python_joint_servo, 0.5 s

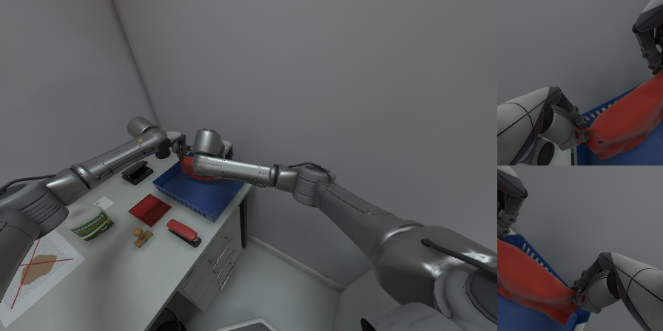R joints 59 17 -61 83 18 -98 92, 731 -23 879, 6 -4 -100, 89 -45 7, 0, tips 17 42 135, 27 56 136, 6 54 134, -11 51 132. L joints 63 38 -61 73 61 -47 18, 827 152 878, 6 -4 -100, -86 51 -7, 1, tips 16 -37 135, 25 -53 135, 5 -56 137, -11 -52 132. Torso joints 707. Base. Head -11 43. Camera 138 -15 1411, 71 -15 -68, -20 -98 0
right.servo_j([1.033, 0.296, -1.060, 1.455, 0.319, -1.717, 1.602])
right.gripper.move(0.000)
right.move_thumb(0.017, 0.042, 0.135)
right.move_index(0.027, 0.056, 0.136)
right.move_middle(0.006, 0.054, 0.134)
right.move_ring(-0.011, 0.051, 0.132)
left.servo_j([1.092, 0.668, -1.058, 1.280, 1.059, -0.820, 0.310])
left.gripper.move(0.001)
left.move_thumb(0.016, -0.037, 0.135)
left.move_index(0.025, -0.053, 0.135)
left.move_middle(0.005, -0.056, 0.137)
left.move_ring(-0.011, -0.052, 0.132)
torso.move(0.707)
base.move(0.000, 0.000, 0.000)
head.move(-0.200, 0.749)

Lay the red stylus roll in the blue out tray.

right.servo_j([1.000, 0.277, -1.080, 1.393, 0.282, -1.663, 1.631])
right.move_thumb(0.021, 0.072, 0.121)
right.move_index(0.021, 0.036, 0.127)
right.move_middle(0.006, 0.047, 0.131)
right.move_ring(-0.011, 0.052, 0.132)
left.servo_j([1.087, 0.606, -1.073, 1.173, 1.081, -0.771, 0.231])
left.gripper.move(0.000)
left.move_thumb(0.020, -0.071, 0.120)
left.move_index(0.020, -0.036, 0.127)
left.move_middle(0.005, -0.044, 0.130)
